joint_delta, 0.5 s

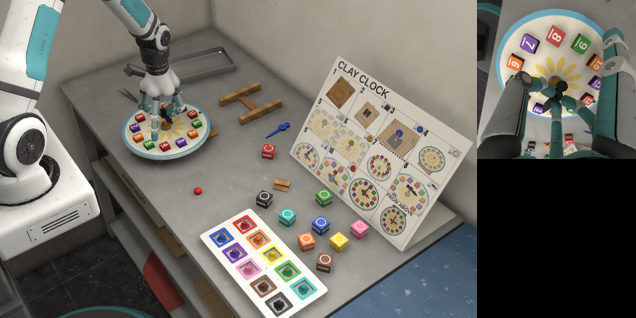R joints -30 37 110 1 33 54, 490 255 872, 0 1 -100, 91 -41 -1, 16, tips 0 -16 133, 101 -33 139, 9 13 133, -10 14 132, -101 -33 138. Torso joints 718. Base. Camera -1 -877 1838, 39 61 -69, 82 -57 -3

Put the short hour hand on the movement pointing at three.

R512511492548510451485t500503498i498500501m499498499r501499499l501501501 B500500500
